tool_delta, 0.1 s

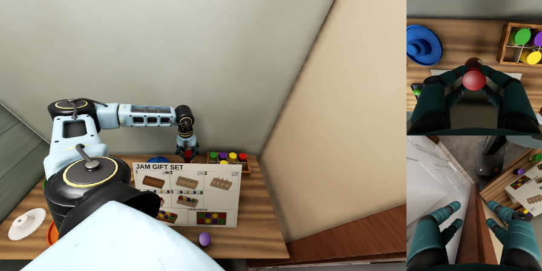R 310 209 -68, 0 100 0, -77 0 64, 45, tips 19 -31 131, 19 30 131, -19 30 131, -19 -30 131. L -73 527 403, -1 100 0, 100 1 1, 21, tips 19 18 131, 19 -19 131, -19 -19 131, -19 18 131. Base. Head 40 45. Camera 707, 0 71 71, 100 0 0

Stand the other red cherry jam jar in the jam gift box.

R500500500500500500499t500500500i500500500m500500500r500500500 L504535499499500551485t499487496i500519493m500521491r500482493 B500500500
